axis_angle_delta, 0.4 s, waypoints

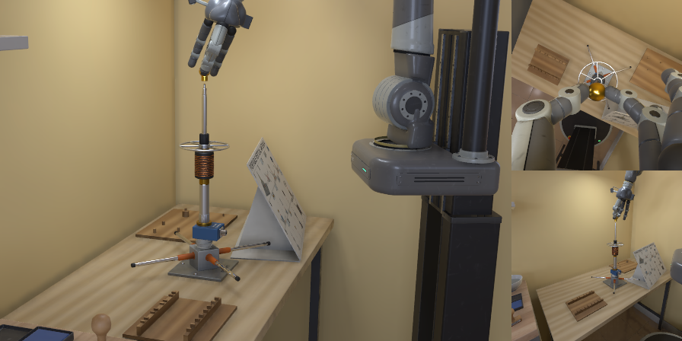R 528 -99 526, 36 6 -93, 4 -100 -5, 19, tips 0 -22 175, 30 96 176, 0 20 177, -30 94 176. Base. Camera 543 1617 656, -8 -97 -22, -100 8 2

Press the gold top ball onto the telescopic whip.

position: -0.1 0.2 -0.7; rotation: -0.99 -0.12 0.02 1.9; gripper: 0.4; thumb: 0.0 2.8 -1.3; index: 0.0 0.0 0.0; middle: 0.0 -4.2 -2.4; ring: 0.0 0.0 0.0
base: 0.0 0.0 0.0
